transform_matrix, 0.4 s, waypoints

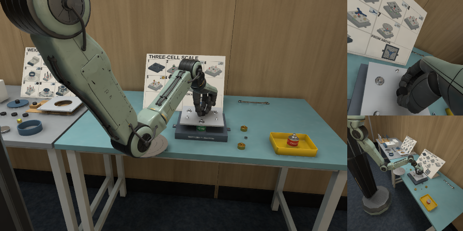R 654 261 938, 5 3 -100, 94 33 6, 18, tips 19 36 148, 31 74 150, 8 72 149, -13 52 67. Base. Camera 19 -536 1405, 47 77 -44, 86 -52 0
matrix: -0.331 0.942 0.051 0.654 0.944 0.330 0.030 0.261 0.012 0.058 -0.998 0.938; gripper: 0.018; thumb: 0.019 0.036 0.148; index: 0.031 0.074 0.150; middle: 0.008 0.072 0.149; ring: -0.013 0.052 0.067
base: 0.000 0.000 0.000

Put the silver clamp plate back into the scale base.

matrix: -0.331 0.942 0.052 0.654 0.944 0.330 0.032 0.261 0.012 0.060 -0.998 0.936; gripper: 0.003; thumb: 0.022 0.052 0.144; index: 0.029 0.065 0.148; middle: 0.008 0.066 0.147
